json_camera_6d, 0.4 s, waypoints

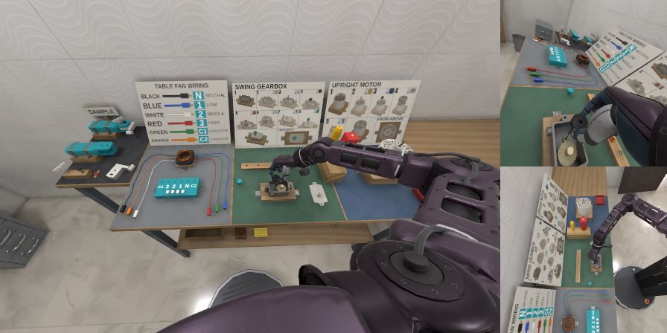R 98 40 629, -17 75 64, -78 -50 38, 13, tips 12 22 105, 12 58 105, 5 38 53, -9 35 47, -18 35 43. Base. Head -17 52. Camera 1450, 0 -61 -79
{"arm": {"position": [0.098, 0.040, 0.629], "rotation": [-0.599, 0.438, -0.670, -0.783, -0.496, 0.376], "gripper": 0.013, "thumb": [0.012, 0.022, 0.105], "index": [0.012, 0.058, 0.105], "middle": [0.005, 0.038, 0.053], "ring": [-0.009, 0.035, 0.047], "little": [-0.018, 0.035, 0.043]}, "base": [0.000, 0.000, 0.000], "head": [-0.297, 0.909]}

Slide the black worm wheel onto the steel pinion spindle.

{"arm": {"position": [0.102, 0.048, 0.627], "rotation": [-0.596, 0.436, -0.674, -0.782, -0.503, 0.367], "gripper": 0.000, "thumb": [0.014, 0.034, 0.101], "index": [0.014, 0.045, 0.102], "middle": [0.005, 0.038, 0.053], "ring": [-0.009, 0.035, 0.048], "little": [-0.018, 0.035, 0.043]}, "base": [0.000, 0.000, 0.000], "head": [-0.296, 0.909]}
